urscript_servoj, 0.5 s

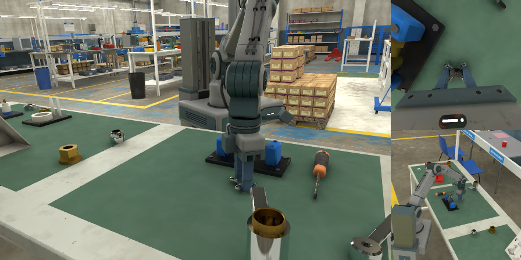R joints 19 50 -26 84 25 52 60, 543 -345 12, 0 0 -100, 93 -38 0, 33. Torso joints 535. Base. Camera 964 -731 325, -80 51 -32, 54 84 -4
servoj([0.3344, 0.8739, -0.4533, 1.4574, 0.4341, 0.9132, 1.0425])
rq_move(179)
set_torso([0.535])
set_base([0.000, 0.000, 0.0000])

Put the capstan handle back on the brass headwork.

servoj([0.3346, 0.7868, -0.4425, 1.4775, 0.3849, 0.9583, 0.9414])
rq_move(254)
set_base([0.000, 0.000, -0.0002])
